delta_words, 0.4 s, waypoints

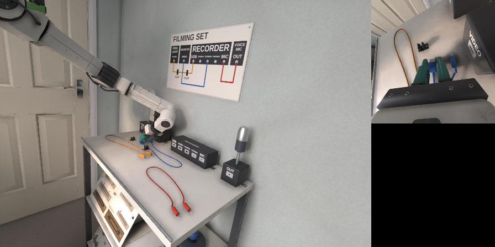R -198 357 931, -58 69 44, 75 23 62, 23. Base. Camera 383, 3 25 97, 99 -12 0

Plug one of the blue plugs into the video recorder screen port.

R right 1 up 1 near 6 tipnear 3 cw 4 tipleft 4 close 1 B500500500
